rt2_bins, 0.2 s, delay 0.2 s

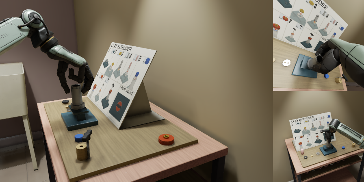R 438 406 146, 0 -1 -100, 100 5 0, 39, tips 19 27 149, 32 84 151, 7 85 150, -13 51 69. Camera 544 -419 376, 14 95 -29, 99 -15 -1

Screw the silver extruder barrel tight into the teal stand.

0 128 128 128 129 128 179 166 128 128 128 128 128 128 129 128 128 128 128 130
